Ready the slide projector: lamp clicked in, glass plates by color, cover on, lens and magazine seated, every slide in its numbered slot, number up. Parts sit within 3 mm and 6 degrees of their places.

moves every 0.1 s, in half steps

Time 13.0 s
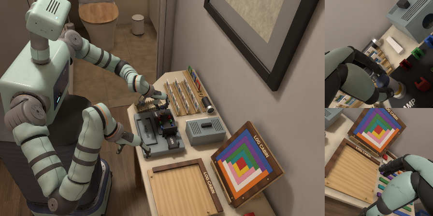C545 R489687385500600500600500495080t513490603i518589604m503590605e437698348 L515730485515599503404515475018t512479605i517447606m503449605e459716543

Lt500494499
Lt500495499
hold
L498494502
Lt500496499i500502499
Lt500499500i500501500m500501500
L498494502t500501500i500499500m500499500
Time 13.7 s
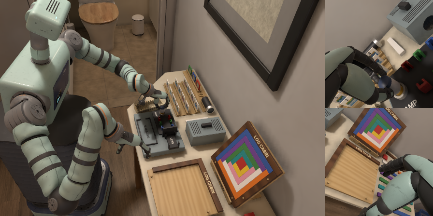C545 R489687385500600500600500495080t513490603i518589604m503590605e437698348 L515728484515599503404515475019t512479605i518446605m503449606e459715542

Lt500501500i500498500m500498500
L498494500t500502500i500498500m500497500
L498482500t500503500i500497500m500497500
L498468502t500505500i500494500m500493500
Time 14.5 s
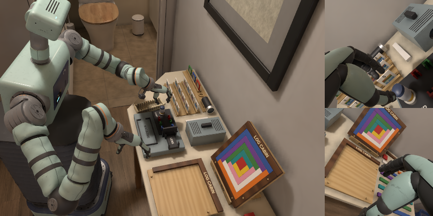C545 R489687385500600500600500495080t513490603i518589604m503590605e437698348 L515719484515599503404515475034t512485605i518438606m503437606e461715538

hold
Lt500499500
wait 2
L512492529t500494500i500506500m501507500e506482528
L531490558500500502500e507470554
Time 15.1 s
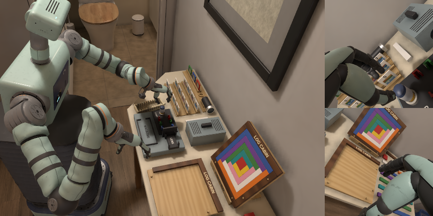C545 R489687385500600500600500495080t513490603i518589604m503590605e437698348 L516719486515599503404515475032t513483605i518438606m503438606e461714541

L543492581t500494500i500506500e500466566
L551494593500500502500t500497499i500503499m500502499e492466570
L552496597t500497499i500503499m500502499e488466565
L553496595500500502500t500499500i500501500e487470557
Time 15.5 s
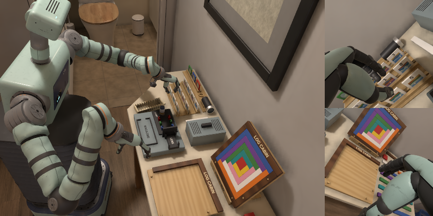C545 R489687385500600500600500495080t513490603i518589604m503590605e437698348 L527718505513599503404513475020t513477604i518444605m504444605e460706556

L553496595m500501500e489472549
L553498595e490474541
L553498595500498502500
L553496595
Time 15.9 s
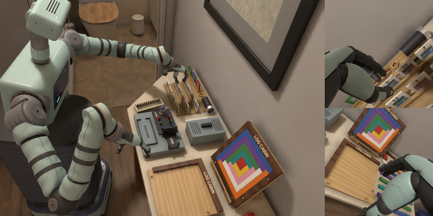C545 R489687385500600500600500495080t513490603i518589604m503590605e437698348 L540719526511599503404511474019t513477605i518444605m504445605e458700565

L553496593500500500500
L553496593500500500500
L553498593500500502500
L553504591
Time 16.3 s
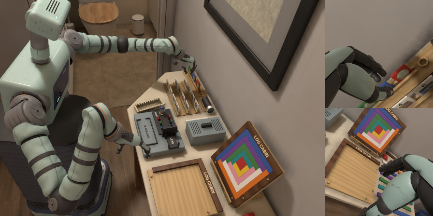C545 R489687385500600500600500495080t513490603i518589604m503590605e437698348 L552718547509600502404509474019t513477605i518445605m504445605e458695568

L549524583500500500500
L542548573500500502500
L525564548
L511566521
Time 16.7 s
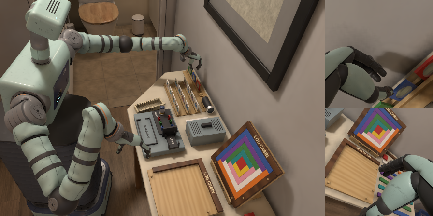C545 R489687385500600500600500495080t513490603i518589604m503590605e437698348 L561728563507600502404508474019t513477605i518445605m504445605e462693565

L502544504
L498514500
hold
hold
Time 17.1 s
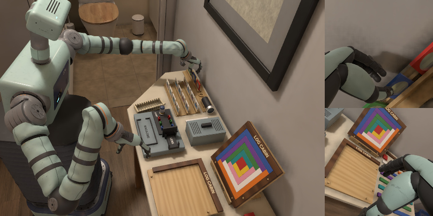C545 R489687385500600500600500495080t513490603i518589604m503590605e437698348 L562734564508600502404508474019t513477605i518445605m504445605e462695563

hold
L496496498
L496502496t500495500i500506500m500505500
L496512496
L496514496t500495500i500506500m500505500
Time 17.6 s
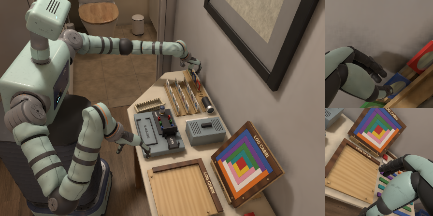C545 R489687385500600500600500495080t513490603i518589604m503590605e437698348 L562735563508600502404508474013t513474605i518448606m504448605e462696563

L496510498t500495500i500505500m500505500
L498504500t500496499i500503499m500501499
L498500500t500498500i500502500m500502500
Lt500497499i500503499
